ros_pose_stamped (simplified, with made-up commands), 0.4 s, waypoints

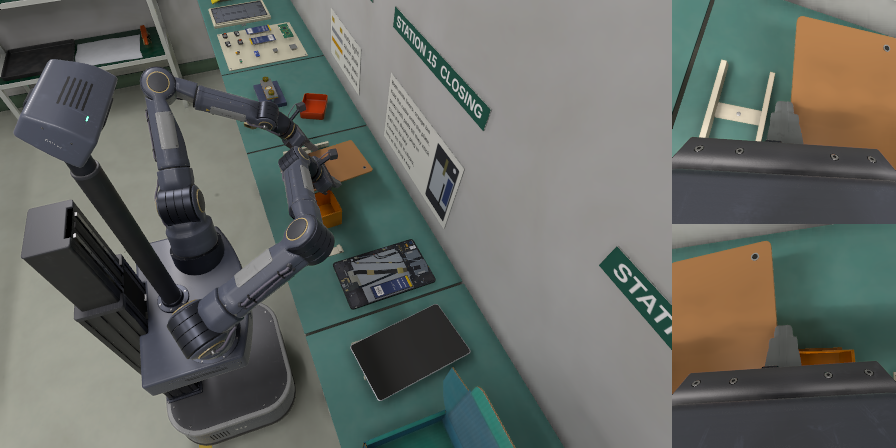R 536 193 907, 61 16 -77, 10 -99 -13, 0. L 514 378 907, 63 -2 -77, 13 -98 13, 0. Base. Camera 248 -677 1897, 19 58 -80, 95 -32 -1
right_pose: {position: {x: 0.5357, y: 0.1931, z: 0.9070}, orientation: {x: -0.941, y: -0.028, z: -0.328, w: 0.077}}
right_gripper: {position: 0.0000}
left_pose: {position: {x: 0.5138, y: 0.3778, z: 0.9065}, orientation: {x: 0.938, y: 0.080, z: 0.335, w: 0.038}}
left_gripper: {position: 0.0000}
base: {forward: 0.0000, left: 0.0000, turn_left: 0.000}

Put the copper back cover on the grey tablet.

right_pose: {position: {x: 0.5431, y: 0.1163, z: 0.9082}, orientation: {x: -0.940, y: -0.048, z: -0.325, w: 0.088}}
left_pose: {position: {x: 0.5266, y: 0.2898, z: 0.9075}, orientation: {x: 0.936, y: 0.090, z: 0.337, w: 0.041}}
base: {forward: -0.0001, left: 0.0001, turn_left: 0.000}
